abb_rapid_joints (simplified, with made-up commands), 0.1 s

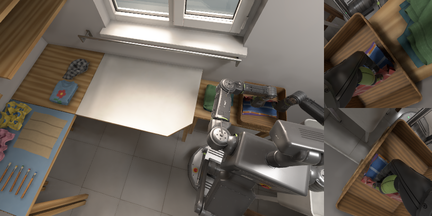R joints 78 33 -92 86 75 -75 -134, 565 -159 763, 70 12 -71, -70 -11 -71, 0, tips 14 37 125, 19 50 126, 4 51 126, -12 47 121, -27 49 109. L joints 84 11 -101 80 78 -76 -98, 528 25 766, 69 12 -71, 70 12 70, 0, tips 14 -39 125, 18 -53 126, 4 -52 126, -13 -47 122, -28 -49 110. Torso joints 325. Base. Camera -202 354 1887, 33 22 -92, 41 -91 -7
T_ROB_R: MoveAbsJ [78.3,33.2,-92.2,86.0,75.1,-74.8,-134.2], v10, fine, tool0;
T_ROB_R: g_MoveTo 0.0;
T_ROB_R: Set_thumb [13.8,37.3,125.1];
T_ROB_R: Set_index [19.2,50.4,125.6];
T_ROB_R: Set_middle [4.4,50.8,126.5];
T_ROB_R: Set_ring [-12.2,47.4,121.2];
T_ROB_R: Set_little [-27.1,49.1,109.5];
T_ROB_L: MoveAbsJ [83.7,11.1,-100.7,80.4,78.0,-76.4,-97.9], v10, fine, tool0;
T_ROB_L: g_MoveTo 0.0;
T_ROB_L: Set_thumb [13.7,-38.5,125.3];
T_ROB_L: Set_index [17.6,-53.1,126.2];
T_ROB_L: Set_middle [4.3,-52.0,125.6];
T_ROB_L: Set_ring [-12.7,-47.1,121.9];
T_ROB_L: Set_little [-27.6,-49.4,109.6];
Set_torso [325.5];
Set_base [0.0,0.0,0.0];

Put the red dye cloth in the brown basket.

T_ROB_R: MoveAbsJ [78.3,33.2,-92.2,86.1,75.6,-75.4,-134.2], v40, fine, tool0;
T_ROB_R: Set_thumb [18.5,67.3,112.4];
T_ROB_R: Set_index [19.5,32.7,117.8];
T_ROB_R: Set_middle [4.9,41.4,121.4];
T_ROB_R: Set_ring [-12.1,47.8,121.5];
T_ROB_R: Set_little [-27.5,49.4,109.5];
T_ROB_L: MoveAbsJ [83.6,11.1,-100.5,80.5,78.5,-76.7,-97.9], v40, fine, tool0;
T_ROB_L: Set_thumb [18.2,-68.8,111.8];
T_ROB_L: Set_index [19.7,-34.1,118.5];
T_ROB_L: Set_middle [4.7,-44.1,121.8];
T_ROB_L: Set_ring [-12.6,-46.9,121.8];
